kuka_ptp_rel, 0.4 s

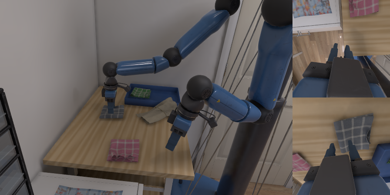R joints -15 39 48 -3 -87 14, 630 -77 60, 0 -5 -100, 3 -100 5, 44. L joints 21 -14 134 6 -106 -39, 362 300 151, 26 0 -97, -33 -94 -8, 24. Torso joints 788. Base. Camera 480 828 583, -3 -90 -44, -100 0 6

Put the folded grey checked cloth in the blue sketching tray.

R: PTP_REL {A1 0.08, A2 2.10, A3 -9.23, A4 -0.05, A5 7.13, A6 0.30}
